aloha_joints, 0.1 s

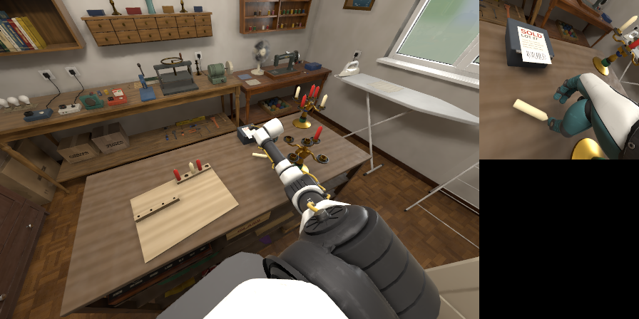R joints 25 37 68 11 -66 43, 511 -592 94, 4 3 -100, 62 -78 0, 35, tips 15 22 124, 23 72 125, 7 72 125, -10 40 66, -21 40 59. Torso joints 442. Base. Head -37 46. Camera 56 -55 696, 55 -42 -72, -61 -79 0
[0.442, 0.642, 1.178, 0.188, -1.159, 0.744, 0.37, 0.015, 0.022, 0.124, 0.023, 0.072, 0.125, 0.007, 0.072, 0.125, -0.010, 0.040, 0.066, -0.021, 0.040, 0.059, 0.442, 0.000, 0.000, 0.000, -0.653, 0.800]

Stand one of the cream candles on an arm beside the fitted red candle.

[0.453, 0.603, 1.083, 0.182, -1.050, 0.713, 0.37, 0.015, 0.021, 0.124, 0.023, 0.072, 0.125, 0.007, 0.072, 0.125, -0.010, 0.040, 0.066, -0.021, 0.040, 0.059, 0.442, 0.000, 0.000, 0.000, -0.652, 0.800]
